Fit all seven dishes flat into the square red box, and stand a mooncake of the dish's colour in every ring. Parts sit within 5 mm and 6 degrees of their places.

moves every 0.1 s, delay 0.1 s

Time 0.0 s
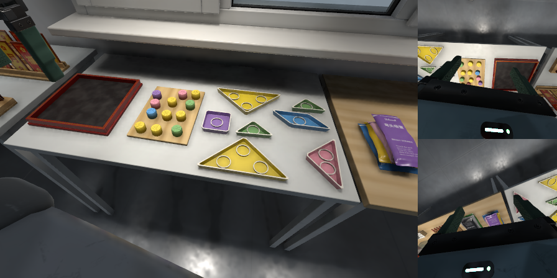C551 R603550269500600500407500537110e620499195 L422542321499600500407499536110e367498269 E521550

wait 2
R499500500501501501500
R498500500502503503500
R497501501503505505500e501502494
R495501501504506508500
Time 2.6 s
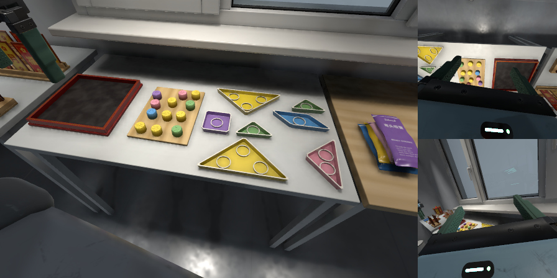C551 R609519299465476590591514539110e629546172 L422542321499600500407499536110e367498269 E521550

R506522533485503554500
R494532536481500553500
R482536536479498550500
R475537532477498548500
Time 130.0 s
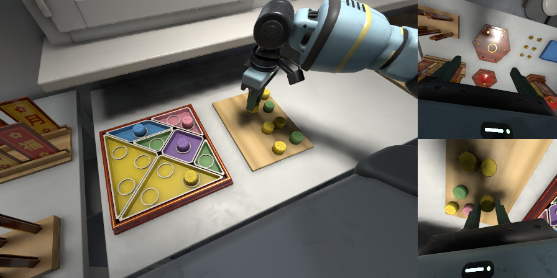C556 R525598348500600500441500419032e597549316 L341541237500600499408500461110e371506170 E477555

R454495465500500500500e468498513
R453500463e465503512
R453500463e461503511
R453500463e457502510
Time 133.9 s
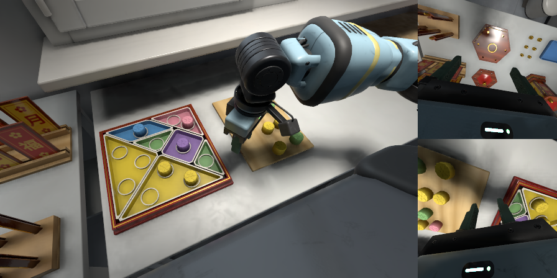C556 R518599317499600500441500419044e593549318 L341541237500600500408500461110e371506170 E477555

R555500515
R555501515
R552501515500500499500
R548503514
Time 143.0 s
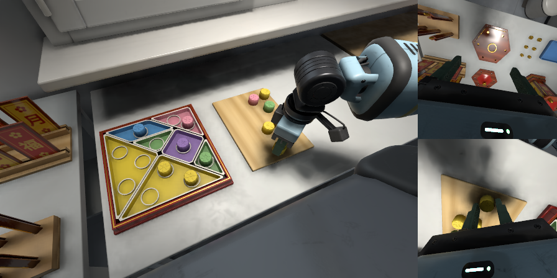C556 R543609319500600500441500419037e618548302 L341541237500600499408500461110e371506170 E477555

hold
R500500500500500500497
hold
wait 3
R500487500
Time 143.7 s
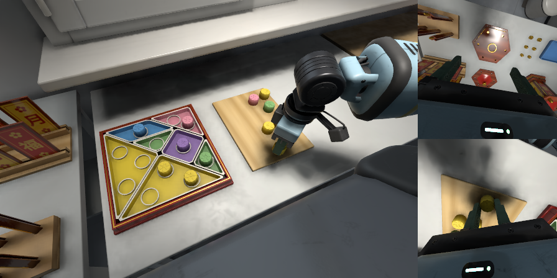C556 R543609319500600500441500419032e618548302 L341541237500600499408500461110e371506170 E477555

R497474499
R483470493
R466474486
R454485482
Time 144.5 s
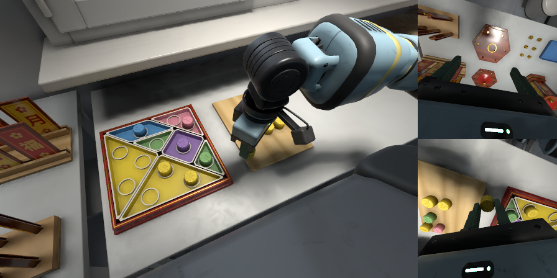C556 R515596308501600500441500419032e595548318 L341541237500600499408500461110e371506170 E477555

R446500479
R447500479
R448500479
R447500478
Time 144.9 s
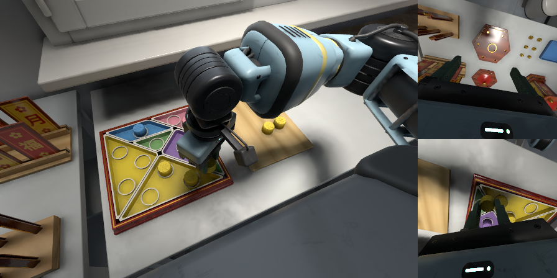C556 R492596299500600500441500419032e568549325 L341541237500600499408500461110e371506170 E477555

R447500479e442498496
R449501480
R453503481
R465507485
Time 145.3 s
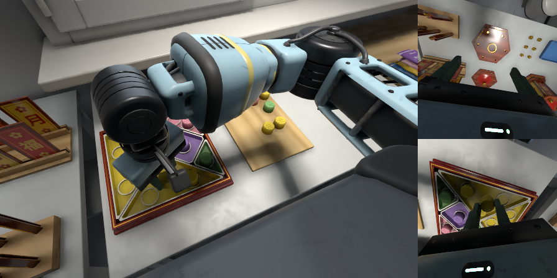C556 R470596290501600500441500419032e542549323 L341541237500600499408500461110e371506170 E477555

R477510491
R489507496
R497503499
hold
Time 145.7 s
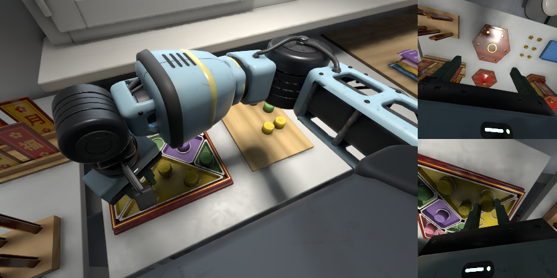C556 R461599286500600500441500419032e531551319 L341541237500600499408500461110e371506170 E477555

hold
R500506500
R500513500
R500516500
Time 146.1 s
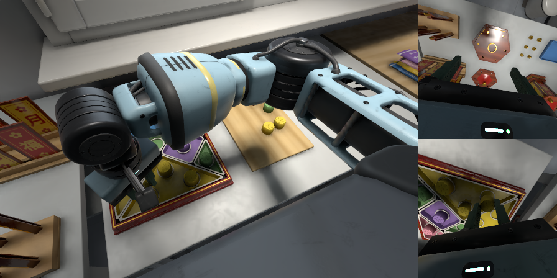C556 R461601286500600500441500419032e531552320 L341541237500600500408500461110e371506170 E477555

R500514500
R500510500
R500506500500500500508
R500503500
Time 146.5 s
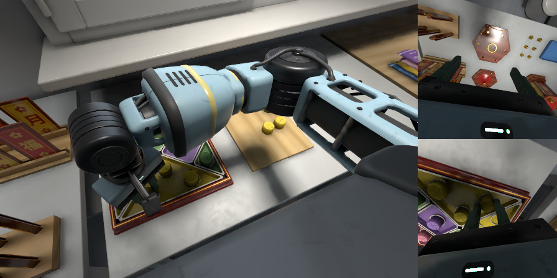C556 R461607286500600500441500419032e531555319 L341541237500600500408500461110e371506170 E477555

hold
hold
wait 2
R503488503
R507478508500499500504e509485506
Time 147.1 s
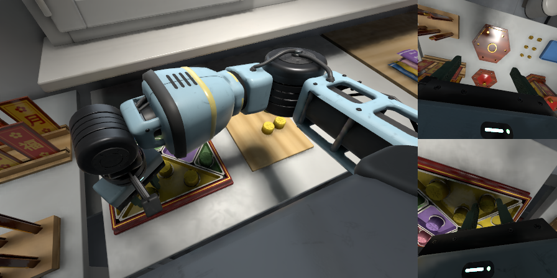C556 R461607286500600500441500419040e531555319 L341541237500600499408500461110e371506170 E477555

R519480522500497500500e524486510
R532489536500495500500e542490513
R539496542499493500500
R539499544500493500500
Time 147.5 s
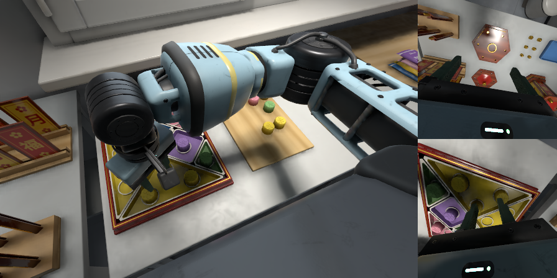C555 R469600295500600500444500417044e542550323 L341541237500600500408500461110e371506170 E477555

R539500543500493499500
R539500543500494499500
R539500543500494500500
R538501543500493500500e541494497
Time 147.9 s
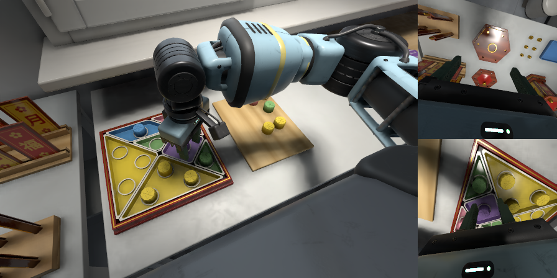C556 R486599314500600500453500412044e563550325 L341541237500600500408500461110e371506170 E477555

R538501544500493499500
R538500543500494499500
R539500543500494500500
R539500543501493500500
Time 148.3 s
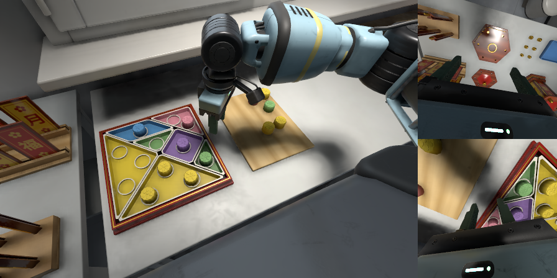C556 R503599333500600499462499407044e580548323 L341540237500600500408500461110e372506170 E477555

R538500543501493500500
R538500543500493499500e519495493
R537501542500494499500e513496495
R534503538500494500500e510498496
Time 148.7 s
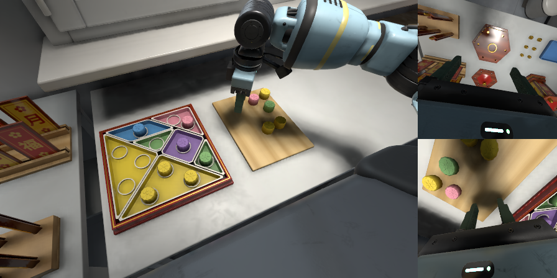C556 R520599352500600499472499404044e590547320 L341541237500600500408500461110e371506170 E477555

R526508528500495500500e507501497
R517510519
R508507510
hold
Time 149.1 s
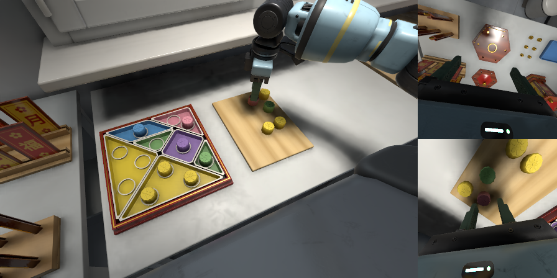C556 R531602365500600499478499402044e593547318 L341541237500600499408500461110e371506170 E477555

R500500500501499500500
hold
R500500500500500500500
hold
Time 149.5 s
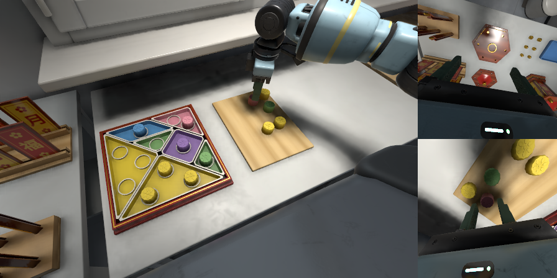C556 R532603366500600500479500402044e593547318 L341541237500600500408500461110e371506170 E477555

R499501500
R499505500
R499511501
R499513501
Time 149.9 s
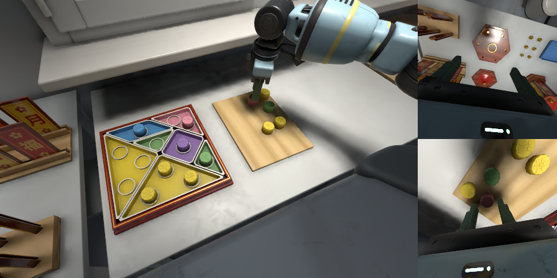C556 R532604366500600500479500402044e593548318 L341541237500600500408500461110e371506170 E477555

R500511500
R500507500
R500504500
hold
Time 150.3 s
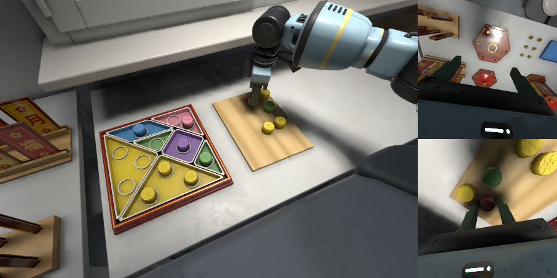C556 R532608366500600500479500402044e593550318 L341541237500600499408500461110e371506170 E477555

hold
R500500500500500500497
R500500500500500500496
hold
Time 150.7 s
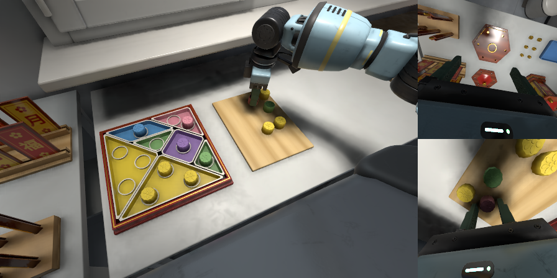C556 R531609366500600500479500402040e593550318 L341541237500600499408500461110e371506170 E477555

R500500500500500500497
hold
R500500500500500500497
hold
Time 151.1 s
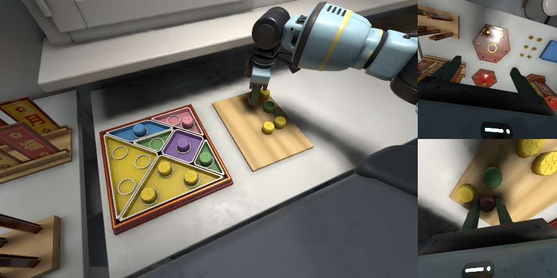C556 R531609366500600500479500402037e593550318 L341541237500600499408500461110e371506170 E477555

R500500500500500500497
hold
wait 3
R500486500
R497472499500501500500
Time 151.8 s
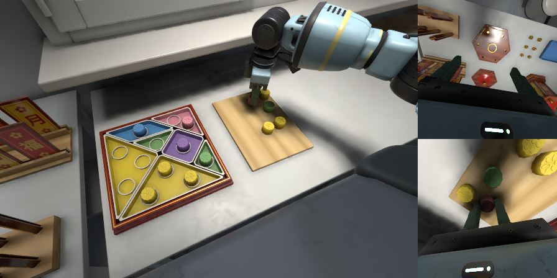C556 R531609366500600500479500402032e593550318 L341541237500600499408500461110e371506170 E477555

R480469493500506500500
R462475487500511500500e477489510
R449485483500514500500e467493512
R445495481500515500500e462498511
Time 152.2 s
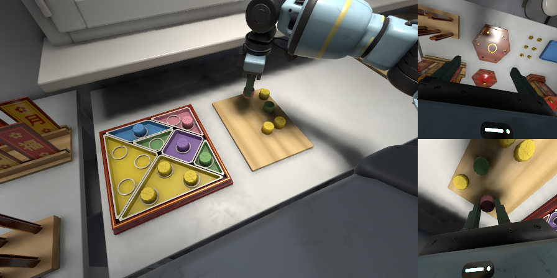C555 R523597363500600500470500404032e588546321 L341541237500600499408500461110e371506170 E477555

R443501480500516500500e457502510
R443501480500517500500e455501508
R444500480500516500500e455502505
R444499481500516500500e453500502
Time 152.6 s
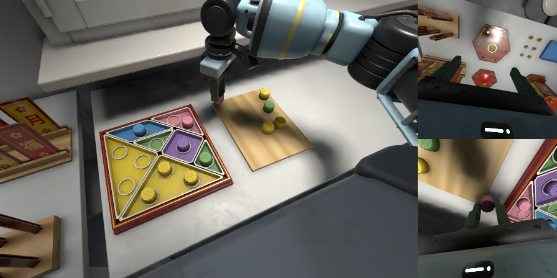C556 R499596355500600500448500414032e570546325 L341541237500600499408500461110e371506170 E477555

R446502481500516500500e453501499
R450503483500515500500e457501496
R462508487500511501500
R475510491500507501500
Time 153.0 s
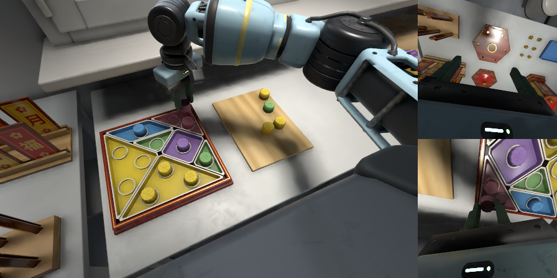C556 R476597346501600499430500429032e550546325 L341541237500600499408500461110e371506170 E477555

R488507496
R497502499
R500500500
hold
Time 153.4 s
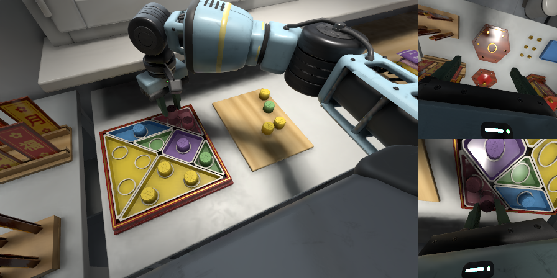C556 R469600344500600499425500433032e543548324 L341541237500600499408500461110e371506170 E477555

R500501500
R500506501
R499513502
R499515501
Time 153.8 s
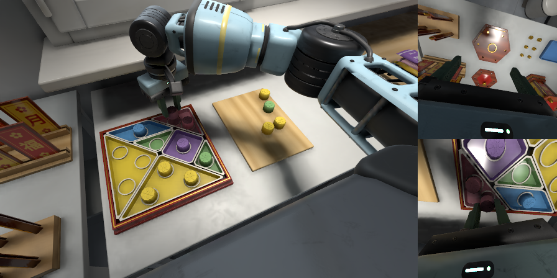C556 R469601344500600499426499433032e543548324 L341541237500600500408500461110e371506170 E477555

R500514500
R500510500
R500507500501500500508
hold
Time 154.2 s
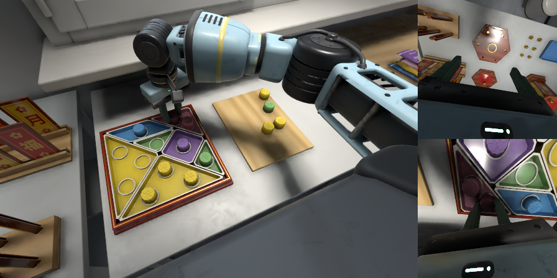C556 R468607345500600500426500433032e543551323 L341541237500600500408500461110e371506170 E477555

hold
hold
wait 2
R504488500
R512478499500497500503
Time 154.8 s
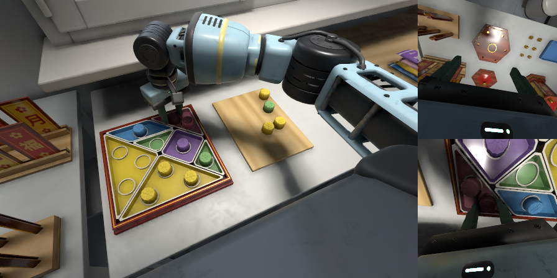C556 R469607344500600500426500433040e543552323 L341541237500600499408500461110e371506170 E477555

R531480497500492500500e531488507
R549488494499488500500
R559495493499485500500
R560498493500484500500
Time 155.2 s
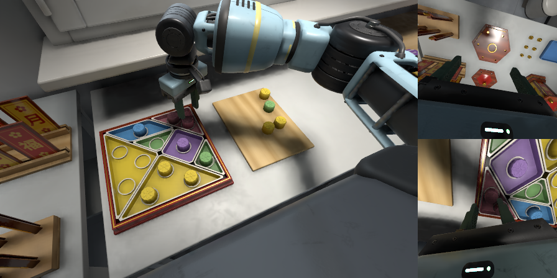C556 R484599343500600500435500424043e557547325 L341540237500600500408500461110e371506170 E477555

R560500493500484499500
R559500492499485499500e555496489
R560501492499485499500e557495484
R560500493499485500500e554496480
